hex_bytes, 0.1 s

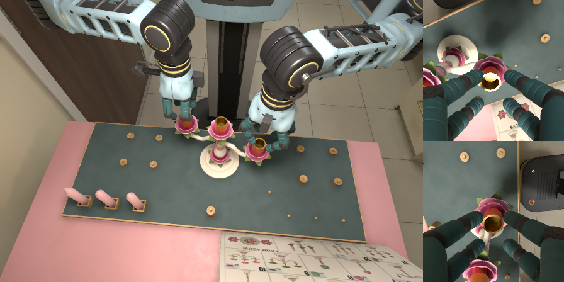R -70 483 352, 0 100 0, 17 0 98, 21, tips 19 -19 131, 19 19 131, -19 19 131, -19 -18 131. L 112 480 276, 1 100 0, 89 -1 -46, 21, tips 19 19 131, 19 -19 131, -19 -19 131, -19 19 131. Base. Camera 696, -1 87 48, 100 1 0

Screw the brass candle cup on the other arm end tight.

800800800800800800CE68008008008008008008008008008008008007FD7F58048068037F2CDD800800800800800800800800800800800800800800800
